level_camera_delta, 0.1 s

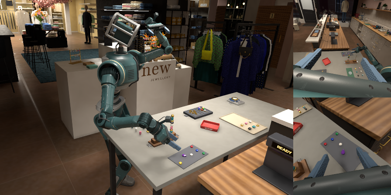R 171 611 930, 79 61 4, 6 -1 -100, 77. L 102 132 1568, 38 29 -88, -92 13 -36, 110. Base. Camera 697, 1 37 93, 100 -3 0

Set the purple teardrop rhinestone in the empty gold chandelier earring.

R520532504500511509460 L500500500 B500500500
